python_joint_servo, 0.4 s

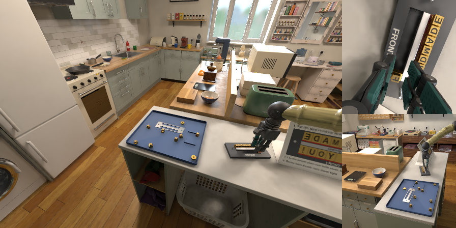R joints 142 70 26 115 -80 -71 -56, 615 -477 944, 0 2 -100, 100 -1 0, 24. Torso joints 643. Base. Camera 138 -2 1507, 81 0 -59, -1 -100 0
arm.servo_j([2.485, 1.221, 0.450, 2.001, -1.397, -1.236, -0.974])
arm.gripper.move(0.024)
torso.move(0.643)
base.move(0.000, 0.000, 0.000)

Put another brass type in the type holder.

arm.servo_j([2.435, 1.123, 0.514, 2.011, -1.338, -1.210, -0.979])
torso.move(0.644)
